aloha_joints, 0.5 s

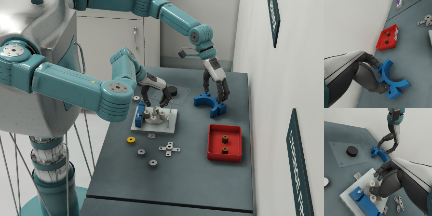R joints 84 14 -99 114 37 -84 94, 418 29 65, 0 1 -100, 98 21 0, 30, tips 15 24 124, 24 70 125, 6 70 125. L joints 83 27 -88 66 87 -45 -10, 624 113 63, 1 0 -100, -69 72 0, 62, tips 15 -8 125, 24 -85 126, 6 -85 125. Torso joints 343. Base. Camera 600 -1296 1062, -9 79 -61, 99 12 0
[1.447, 0.471, -1.538, 1.149, 1.517, -0.783, -0.168, 0.64, 0.015, -0.008, 0.125, 0.024, -0.085, 0.126, 0.006, -0.085, 0.125, 1.466, 0.241, -1.733, 1.985, 0.654, -1.471, 1.635, 0.32, 0.015, 0.024, 0.124, 0.024, 0.070, 0.125, 0.006, 0.070, 0.125, 0.343, 0.000, 0.000, 0.000]

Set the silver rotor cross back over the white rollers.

[1.446, 0.471, -1.538, 1.148, 1.517, -0.782, -0.169, 0.65, 0.015, -0.009, 0.124, 0.024, -0.085, 0.126, 0.006, -0.085, 0.125, 1.581, 0.590, -1.705, 2.092, 0.810, -1.160, 1.212, 0.32, 0.015, 0.025, 0.124, 0.024, 0.069, 0.125, 0.006, 0.069, 0.125, 0.344, 0.000, 0.000, 0.000]
